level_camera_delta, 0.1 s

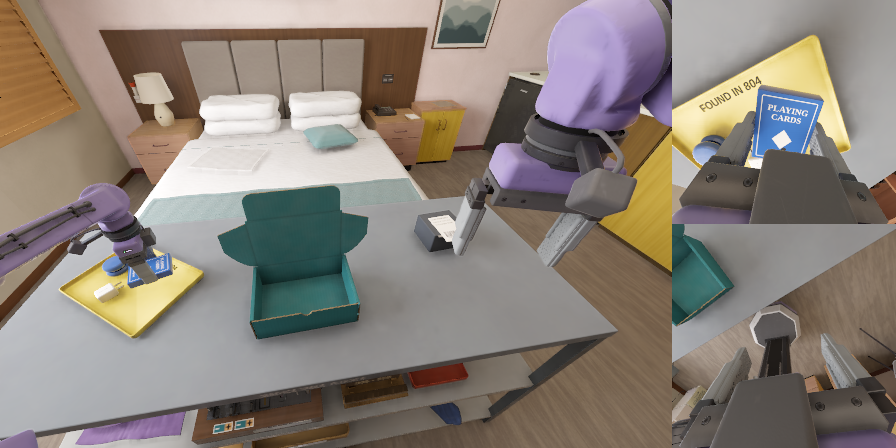R 210 227 228, 0 100 0, 98 0 -18, 94. L -494 525 448, 0 100 0, 48 0 -88, 70. Base. Camera 1422, 0 64 77, 100 0 0

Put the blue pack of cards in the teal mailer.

R500500500 L529457482500490500499 B500500500
